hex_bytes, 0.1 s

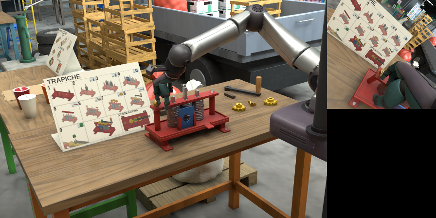R -29 529 1366, 0 100 0, -49 0 87, 27, tips 15 18 124, 14 77 125, 6 43 74, -10 41 66, -22 39 59. Base. Camera 707, -2 37 93, 100 5 0

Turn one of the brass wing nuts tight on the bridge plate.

82F86C80C800800800BD3800800800800800800800800800800800800800800800800800800
